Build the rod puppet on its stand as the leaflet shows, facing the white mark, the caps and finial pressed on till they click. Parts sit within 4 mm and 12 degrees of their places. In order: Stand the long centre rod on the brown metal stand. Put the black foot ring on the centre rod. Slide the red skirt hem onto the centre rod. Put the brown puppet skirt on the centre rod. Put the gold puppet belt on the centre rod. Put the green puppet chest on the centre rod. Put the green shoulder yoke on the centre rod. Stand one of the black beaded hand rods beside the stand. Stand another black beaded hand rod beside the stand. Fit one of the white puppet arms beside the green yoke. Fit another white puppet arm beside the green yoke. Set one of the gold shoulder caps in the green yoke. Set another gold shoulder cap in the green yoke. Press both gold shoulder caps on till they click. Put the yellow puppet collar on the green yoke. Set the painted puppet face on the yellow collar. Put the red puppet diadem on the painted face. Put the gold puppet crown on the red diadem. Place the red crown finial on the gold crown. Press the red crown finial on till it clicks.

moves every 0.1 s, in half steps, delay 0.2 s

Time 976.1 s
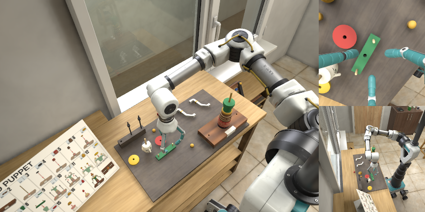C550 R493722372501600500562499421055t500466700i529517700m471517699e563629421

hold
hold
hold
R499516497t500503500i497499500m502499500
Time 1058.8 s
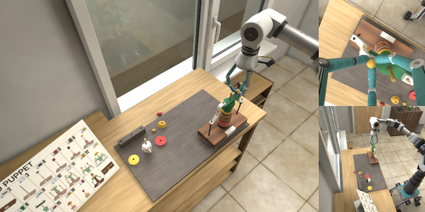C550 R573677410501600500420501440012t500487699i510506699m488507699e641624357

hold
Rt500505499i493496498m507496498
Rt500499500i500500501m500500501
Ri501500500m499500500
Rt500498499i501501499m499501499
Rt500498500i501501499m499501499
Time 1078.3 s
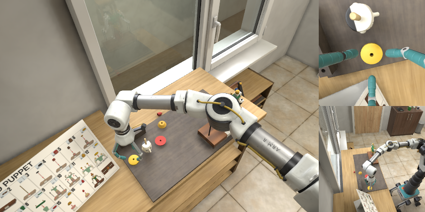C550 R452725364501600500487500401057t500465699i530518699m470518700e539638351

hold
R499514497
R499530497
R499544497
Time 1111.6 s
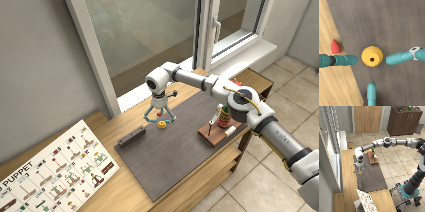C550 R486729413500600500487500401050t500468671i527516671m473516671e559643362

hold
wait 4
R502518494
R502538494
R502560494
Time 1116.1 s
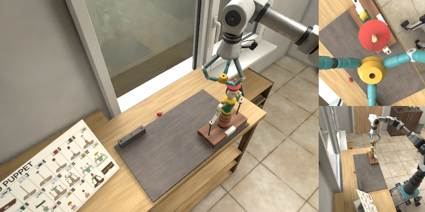C550 R553657404499600500454500411038t500475667i522513667m478513667e625612361

R509490494
hold
hold
hold
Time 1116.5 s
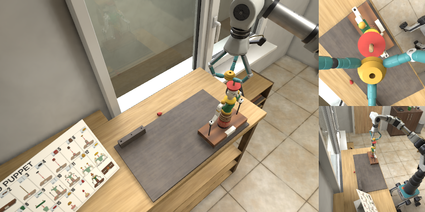C550 R557654403500600500453500412038t500475667i522513667m478513667e628612359

R514502497498500499500i489494495m510493495
R527504499
R534508499
R534508499498500499500
R526508498
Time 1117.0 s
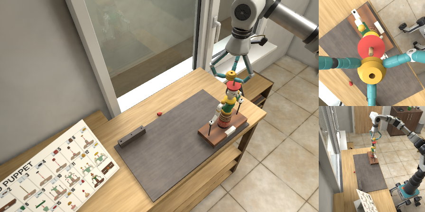C550 R560654403500600499453499412038t500475667i522514667m477513667e631613359

R516508498
R508510498
R504510498
R501514496
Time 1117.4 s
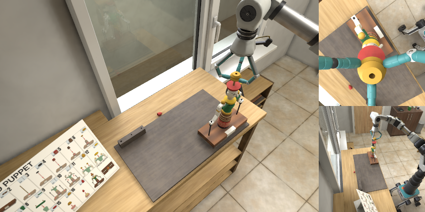C550 R563656404501600499453499412038t500475667i522514667m477513667e633614359

R501518496
R501526496
R501532496
R501536496e514512497
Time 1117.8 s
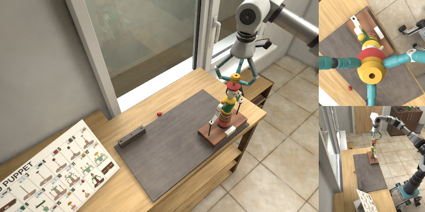C550 R563659404501600499453499412038t500475667i522514667m477513667e634616359

R501532496
R499522494
Rt500507497i490494494m511493494
hold
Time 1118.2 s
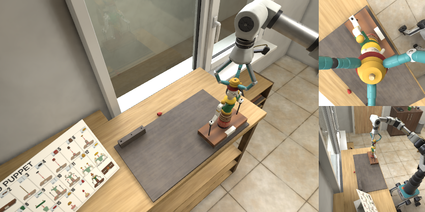C550 R564665404501600499453499412038t500475667i522514667m477513667e635617358

hold
hold
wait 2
R499498497
hold
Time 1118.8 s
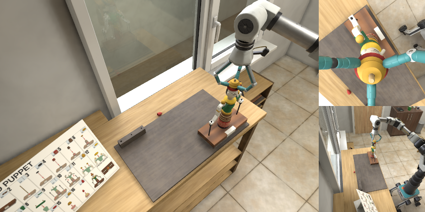C550 R563666404501600499453499412038t500474667i522513667m477512667e635617358

hold
Rt500504499i495497498m506497498
R499498497t500500501i499500500m501500500
Rt500499500i501500500m499500500
Rt500499499i501501500m499500500
Rt500498499i501501500m499501500
Rt500497502i502501500m498501500
Rt500497504i503502501m497502502
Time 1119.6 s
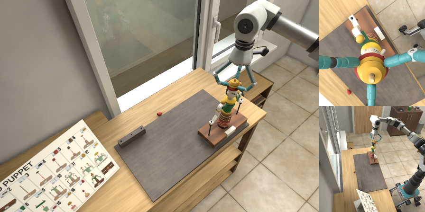C550 R563666404501600499453499412044t500471667i524515667m475514667e635617358

Rt500499502i502501502m498501502
Rm499501502
Rm499500502
R499492497m499500502
R499478497
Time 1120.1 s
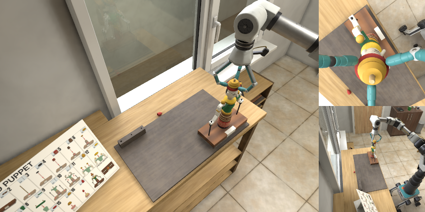C550 R563666404501600499453499412048t500470670i526516669m473515669e635617358

R499466497
R499458494t500499500i501500501
R499464494
hold
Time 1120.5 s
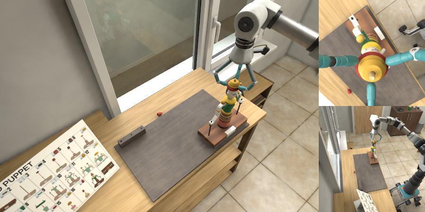C550 R563663404501600499453499412049t500470670i526516669m472515671e634616358

R499488497m501500499
hold
Rt500500501
R501496496
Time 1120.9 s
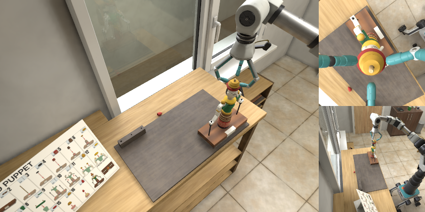C550 R563659404501600499453499412050t500469670i527516670m473515670e634615358

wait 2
Rt500497503i502501503m498502504
Rt500483516i514508517m486509517
Rt500460526i534519527m466520527
Rt500448522i540523523m460523523
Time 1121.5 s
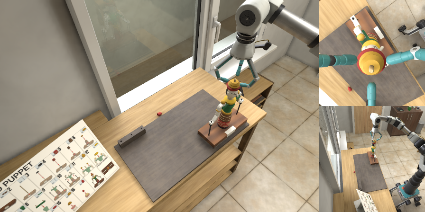C550 R563659404501600499453499412064t500461678i533519678m467519678e634615358

Rt500460509i531518510m469518510
Ri519511501m480511501
Rt500494500i510506499
hold
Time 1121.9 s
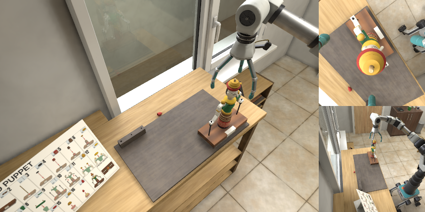C550 R563659404501600499453499412171t500405699i578545700m421546700e634615358

Rm499501500
R496484495t500506500i494496500m506497500
R492464495t500512500i489493500m511494500
R468446486498496503500t500511500i490494500m510494500
R435442472495488504500t500511500i490494500m510494500
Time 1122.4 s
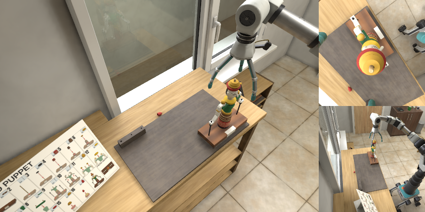C550 R563658404501600499453499412169t500408700i578545700m422546700e633614358

R396460458487478508500t500511500i489494500m510494500
R367488448481466511500t500511500i489494500m510494500
R350516444477456516500t500511500i489494500m510494500e404498526
R344536443475452520500t500511500i489494500m510494500e405510524
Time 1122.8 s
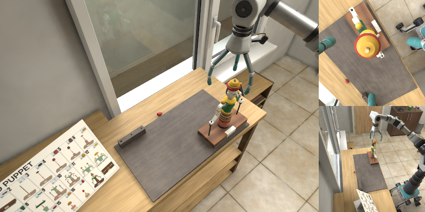C550 R553651399498600495459494409135t500425700i563536699m436537700e623610361

R343546440475450524500t500511500i489494500m510494500
R343550440475450527500t500511500i489494500m510494500
R342552439476450530500t500511500i489494500m510494500
R342552439476450532500t500511500i490494500m511494500
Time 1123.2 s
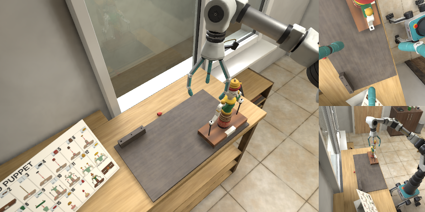C550 R528656390492598480486479403104t500440700i549529699m449529699e607612364

R343552437478452533500t500511500i490494500m511494500
R344552438479454536500t500512500i490494500m510494500
R346552439479456536500t500512500i490494500m510494500
R351552443481458536500t500513500i490494500m510494500
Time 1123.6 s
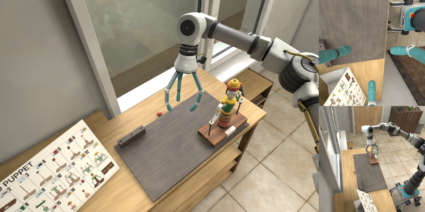C550 R502664380484592464517466407073t500455700i536521699m463521699e589619367

R363550446485464533500t500513500i490494500m510494500
R379546451489472528500t500513500i490494500m511494500
R405542459493482522500t500512499i491495500m511494500
R430536468t500505499i495497499m505497499
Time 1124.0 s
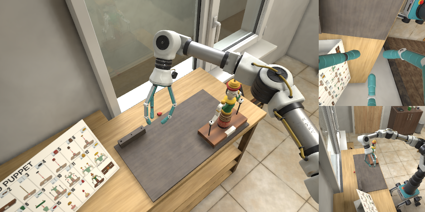C550 R478672370478584450544463418041t500473700i522513699m476514700e571629365

R454526479498496506500t500502500i499499500m501499500e458516487
R476514486t500502500i498499500m502499500
Rt500507498i492495498m509495498
Rt500502500i498499500m502499500
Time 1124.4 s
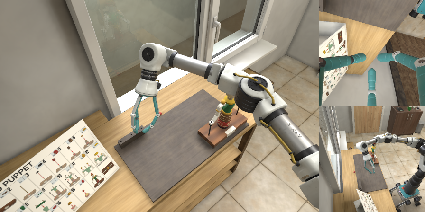C550 R466678366475581446551464422025t500481699i516509699m483510699e563632363

Rt500498501i502501501m498501501
hold
hold
B503495500
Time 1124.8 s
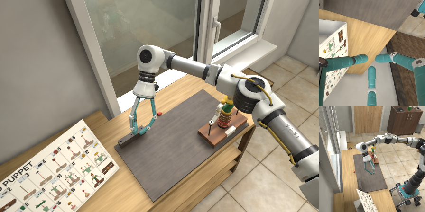C550 R465678365475581446551464422020t500483699i514508699m486508699e563632363

B509486500
B515475500
B521464500
B526455500
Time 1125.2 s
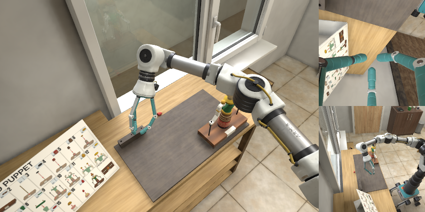C550 R465678368475581447551464422021t500483700i515508700m485509700e565632369

B531449500
B533445500
B535443501
R501498496 B535442501
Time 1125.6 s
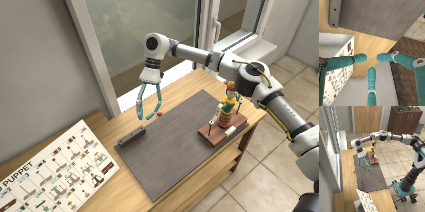C550 R472678387475581446551464422021t500483700i515508700m485509700e570632385

B535444500
B533447500
B529452500
B525458500
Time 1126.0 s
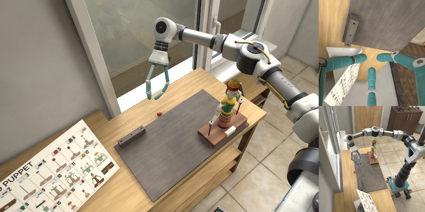C550 R480679414475580446552464422021t500483700i515508700m485509700e577632411

B519467500
B514477500
B507488500
hold
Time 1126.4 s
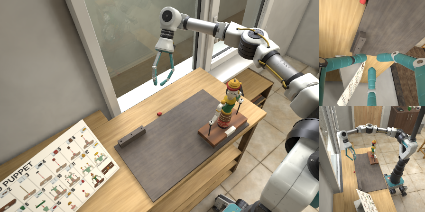C550 R486679435475580446552464422021t500483700i515508700m485509700e583632433

hold
hold
hold
hold
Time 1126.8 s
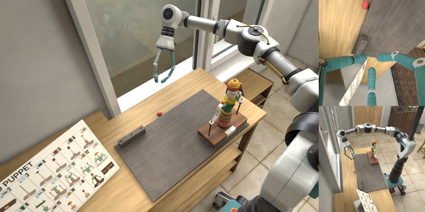C550 R486678436475581446551464422021t500483700i515508700m485509700e583632434

R506498502
hold
hold
hold
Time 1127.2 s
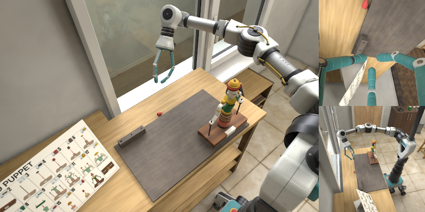C550 R486679437475581446551464422021t500483700i515508700m485509700e584632435

R501500496
R501518496
R501540496
R502570497
R502596497
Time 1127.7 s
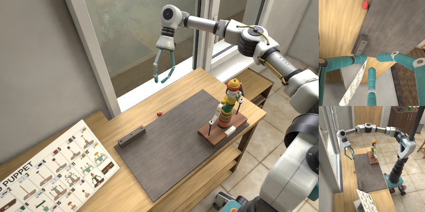C550 R486680437475581446551464422021t500483700i515508700m485509700e584633435

R502622497
R501640496
R501646496
R502642497
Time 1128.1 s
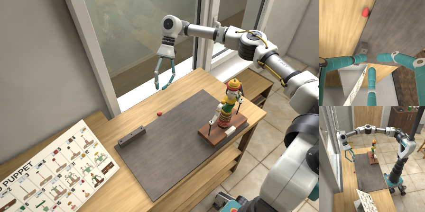C550 R487695437475580446552464422021t500483700i515508700m485509700e585642435

R503624495
R503606495
R501584496
R502564497503502499500
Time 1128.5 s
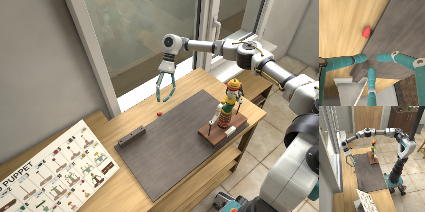C550 R487716437475580446552463423021t500483700i515508700m485509700e585651435

R502538497
R502518497
hold
hold
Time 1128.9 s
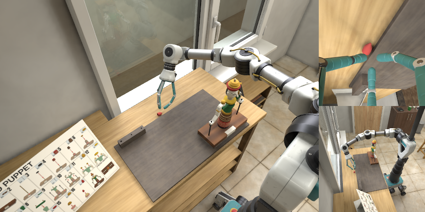C550 R487728437475581447551464422021t500483700i515508700m485509700e584657434

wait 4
R501494498
hold
hold
hold
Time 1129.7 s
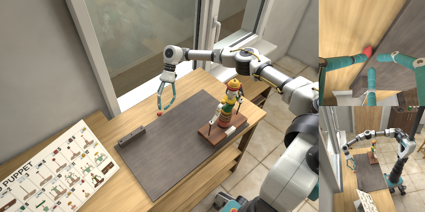C550 R487729437475581447551464422021t500483700i515508700m485509700e584657434

hold
R499498494500498500500
R496498492
hold
R497498493
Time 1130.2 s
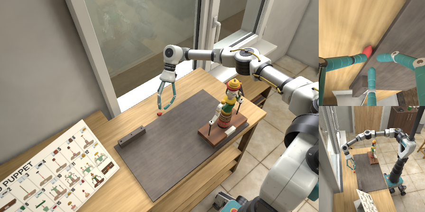C550 R487728436475581447551464422021t500483700i515508700m485509700e584657434

R499498494
hold
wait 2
Rt500495500i496498501m504498501
hold
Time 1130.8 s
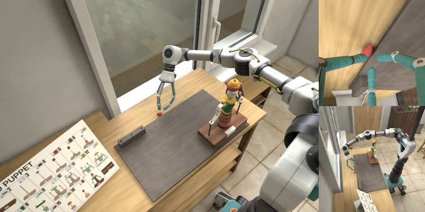C550 R486728436476581446552464422021t500483700i515508700m485509700e583657433

Rt500495499i495497500m505497500
Rt500495500i494497499m506497499
Rt500494500i495497499m505497499
Rt500493500
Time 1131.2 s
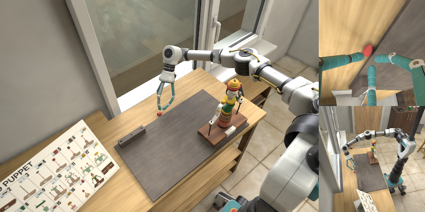C550 R486728436476581446552464422017t500476699i509505700m491505700e583657433

hold
Rt500498500
hold
hold
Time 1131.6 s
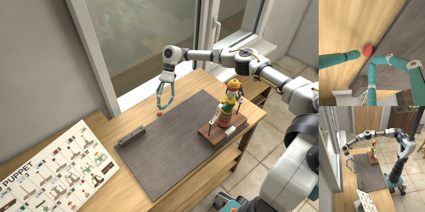C550 R486728436476581446552464422017t500469699i506503700m494504700e583657433

R495508485
R490520475
R488530468
R488530468
R491528477
R495524485
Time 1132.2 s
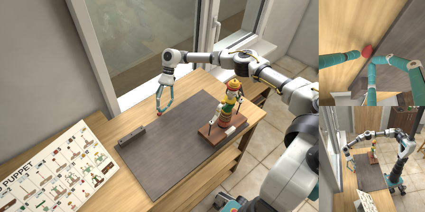C550 R485732432476581446552464422017t500469699i506503700m494504700e583659433

R500518493
hold
hold
hold
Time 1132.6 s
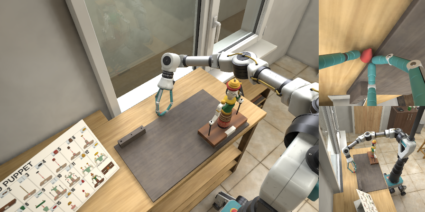C550 R484736431476581446552464422017t500469699i505503699m494504700e582661432

Rt500504500i497498500m504498500
hold
Rt500504500
Rt500505500
Rt500502500i497498499m505498498
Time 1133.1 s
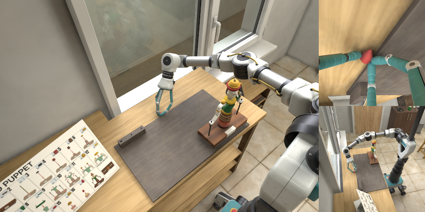C550 R484736431476581446552464422013t500472699i504503700m494503701e582661432

Rt500505498i492495496m511495495
Rt500506498i491494496m512494495
Rt500505499m510495496
Rt500503500i493496498m509496497
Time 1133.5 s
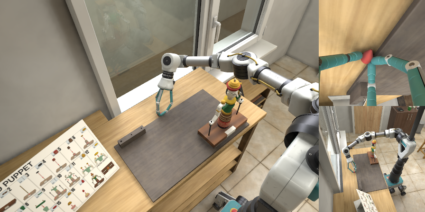C550 R484736431476581446552464422011t500474699i504502699m495502700e582661432

hold
R501496503t500504499i493496497
R498492513
R499492523
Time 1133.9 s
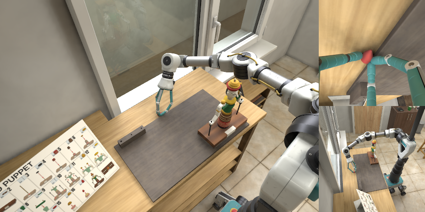C550 R484736431476581446552464422011t500474699i504502700m495502700e582661432

R498496525i492496497
R500500519
R501500510
hold
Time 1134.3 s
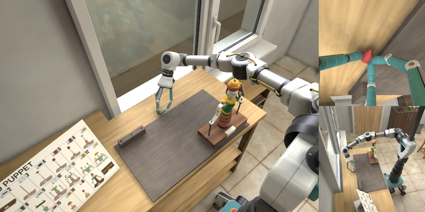C550 R484736435476581446552464422011t500474699i505502700m496501700e580661431

hold
hold
hold
Rt500502500i496498499m504498499
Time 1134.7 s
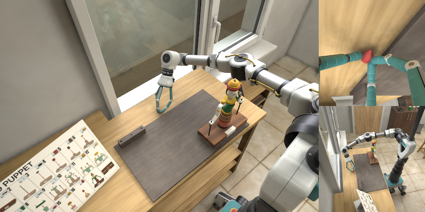C550 R484736436476581446552464422011t500474699i505502700m496501700e579661431

Rt500501500i500500501m500500501
Rt500499500i501500500m499500500
Rt500498500i501501499m499501499
Rt500497500i502501499m498501499
Rt500497500i503501500
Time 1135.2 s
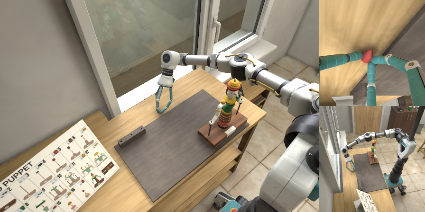C550 R484736436476581446552464422014t500473699i506503700m494502701e579661431

Rt500495500i509505500m492505500
Rt500497500i512508500m488508500
Rt500499500i510507500m489507500
Rt500501500
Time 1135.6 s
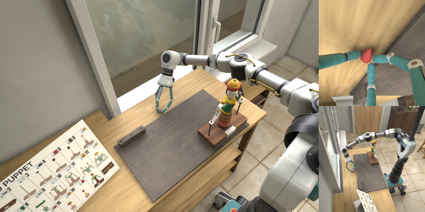C550 R484736436476581446552464422026t500468699i513506700m489506700e579661431

R499486497
R499464497
R506448499508498506500t500502500
R519444500522498517500t500503500e582452540
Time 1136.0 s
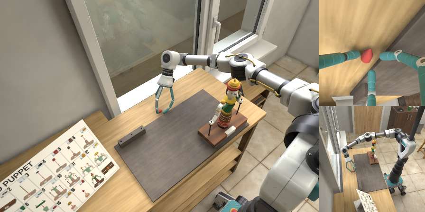C550 R484735436476581446552464422039t500468699i520512700m480511700e579661431

R531456501536496526500t500504500
R536470500544496531500t500504500
R533486498541496529500t500504500
R526502498532496521500t500503500
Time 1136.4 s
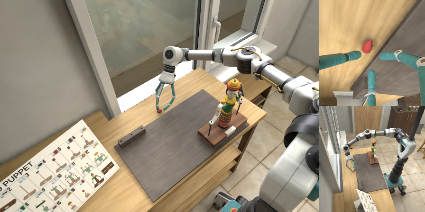C550 R486728437469585457555479419036t500472699i520512700m480511700e595653438

R517506497520498513500t500502500
hold
hold
hold
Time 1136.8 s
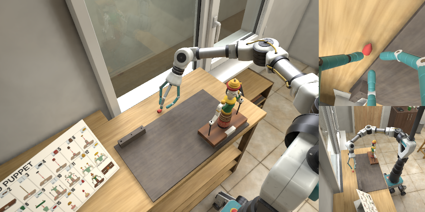C550 R489728438460587471558499418034t500476699i520512700m480511700e605651440

hold
R499498497t500494500i495497500m505498500
Ri497498501m504498501
Rt500494500i497498501m504498501
Ri496497500m505497500
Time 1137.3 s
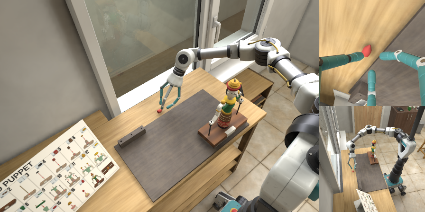C550 R490728438459587471558500418032t500473699i517510700m483510700e606651440

Ri495497499m506497499
Ri494497499m506497499
Ri495497499m506497499
Ri495497500m505497499
